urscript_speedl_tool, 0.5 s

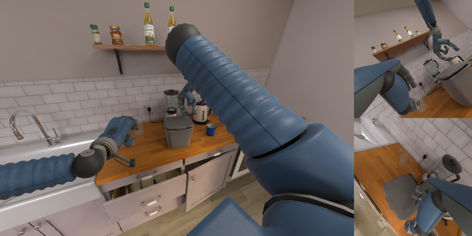R 94 374 791, 26 92 -31, -59 40 70, 65, tips 27 29 198, 42 120 200, 11 121 199, -18 65 107. L -243 398 550, 0 72 69, -1 69 -72, 44, tips 26 -40 198, 37 -109 200, 7 -110 199, -22 -111 194. Camera 675, 0 47 88, 100 0 0

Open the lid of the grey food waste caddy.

speedl(in_tool([0.075, -0.038, 0.027, -0.50, 0.00, 0.00]), a=5) # right
rq_move(178) # right
set_thumb([0.000, 0.013, 0.000]) # right
set_index([0.000, -0.012, -0.001]) # right
set_middle([0.000, -0.015, 0.000]) # right
set_ring([0.000, 0.000, 0.000]) # right
speedl(in_tool([-0.001, 0.001, -0.001, 0.00, 0.00, 0.00]), a=5) # left
rq_move(183) # left
set_thumb([0.000, 0.000, 0.000]) # left
set_index([0.000, 0.000, 0.000]) # left
set_middle([0.000, 0.000, 0.000]) # left
set_ring([0.000, 0.000, 0.000]) # left
